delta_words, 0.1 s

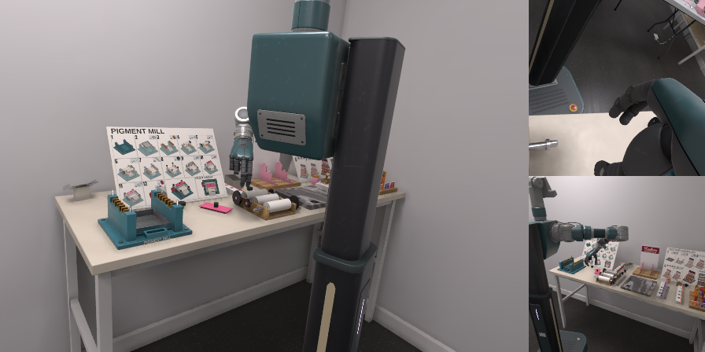R -39 273 1038, 1 100 -2, 7 -2 -100, 52, tips 15 14 125, 24 80 126, 6 81 126, -10 41 66, -21 39 60. Base. Camera 1213, 2 24 97, 100 -9 0

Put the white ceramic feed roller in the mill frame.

R right 35 away 23 ccw 10 open 1t500500500i500500500m500500500r500500500l500500500 B500500500
